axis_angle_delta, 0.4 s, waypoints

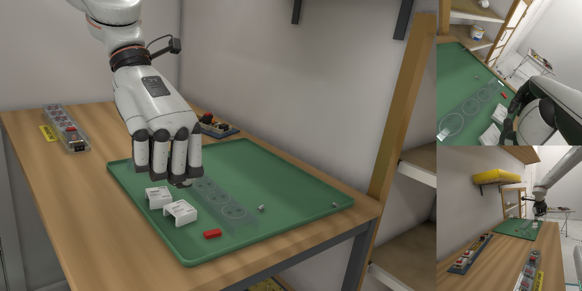R 442 -265 64, 0 3 -100, 18 -98 -3, 2, tips 25 49 155, 26 83 156, 9 62 105, -14 57 93, -30 56 84. Camera 207 -762 365, 51 77 -38, 85 -53 8

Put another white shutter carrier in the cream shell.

position: -1.2 -2.4 -1.5; rotation: -0.20 0.10 -0.97 4.8; gripper: 0.2; thumb: 0.0 0.0 0.0; index: 0.0 0.0 0.0; middle: 0.0 0.0 0.0; ring: 0.0 0.0 0.0; little: 0.0 0.0 0.0
